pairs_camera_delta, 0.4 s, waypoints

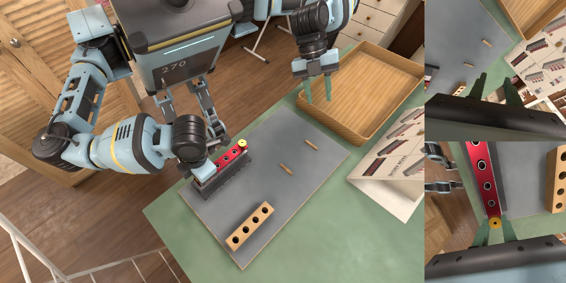R -38 100 621, 5 53 85, 66 62 -42, 26. L 309 -127 629, 32 85 41, 85 -6 -53, 38. Base. Camera 702, -5 -52 -85

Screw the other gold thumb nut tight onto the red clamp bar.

R: position x=+0 y=+4 z=+6 rotation rx=+0.0 ry=+0.1 rz=+0.0 grip=-26 | L: position x=+0 y=+0 z=+0 | base forward=+0 left=+0 turn_left=+0.0
